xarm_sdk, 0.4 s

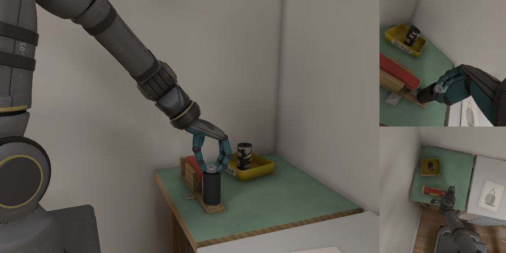R 422 177 97, 0 0 -100, 98 -19 0, 17, tips 13 24 104, 21 54 105, 5 54 105. Base. Camera 166 -474 388, 30 91 -28, 95 -31 -2
arm.set_servo_cartesian([421.9, 177.1, 96.7, 179.9, 0.1, 78.8])
arm.set_gripper_position(182)
arm.move_thumb(12.9, 24.3, 104.4)
arm.move_index(20.6, 53.9, 105.4)
arm.move_middle(5.0, 54.5, 105.3)
base.move(0.0, 0.0, 0.0)

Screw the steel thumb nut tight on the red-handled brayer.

arm.set_servo_cartesian([421.7, 177.1, 97.2, 179.8, 0.1, 59.0])
arm.set_gripper_position(21)
arm.move_thumb(15.9, 44.3, 97.5)
arm.move_index(18.6, 43.9, 102.4)
arm.move_middle(5.0, 43.5, 101.3)
